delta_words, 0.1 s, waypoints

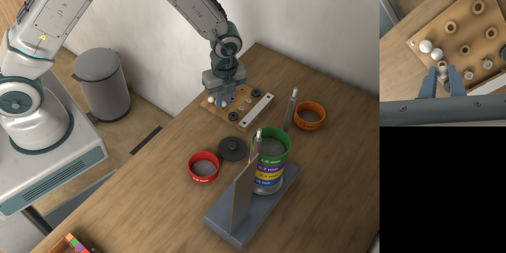R 56 778 686, 1 100 0, 94 0 33, 18. Base. Camera 822, -4 79 61, 100 5 0

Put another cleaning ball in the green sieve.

R left 1 up 22 near 6 tipaway 0 close 3 B500500500
